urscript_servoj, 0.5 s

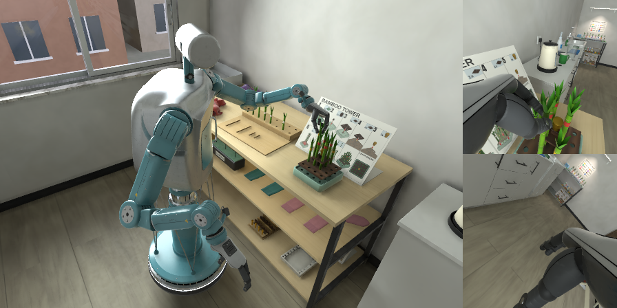R joints -18 27 38 129 25 -83 23, 324 -502 58, 0 -1 -100, 82 -58 0, 96, tips 15 -12 123, 21 106 124, 4 106 125. L joints 56 33 -28 87 67 -63 41, 628 160 225, 0 -72 -70, -100 -1 0, 0, tips 15 -36 124, 16 -58 125, 7 -44 63. Torso joints 296. Base. Camera 372 -1024 879, -10 81 -57, 99 14 2
servoj([-0.3061, 0.4698, 0.6644, 2.2516, 0.4336, -1.4414, 0.4071]) # right
rq_move(0) # right
set_thumb([0.015, -0.012, 0.123]) # right
set_index([0.021, 0.106, 0.124]) # right
set_middle([0.004, 0.106, 0.125]) # right
servoj([0.9806, 0.5810, -0.4962, 1.5119, 1.1705, -1.1045, 0.7090]) # left
rq_move(255) # left
set_thumb([0.015, -0.036, 0.124]) # left
set_index([0.016, -0.058, 0.125]) # left
set_middle([0.007, -0.044, 0.063]) # left
set_torso([0.296])
set_base([0.000, 0.000, 0.0000])

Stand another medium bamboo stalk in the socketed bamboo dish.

servoj([0.9537, 0.5881, -0.4879, 1.5232, 1.1703, -1.0751, 0.6908]) # left
set_thumb([0.016, -0.046, 0.121]) # left
set_index([0.018, -0.048, 0.122]) # left
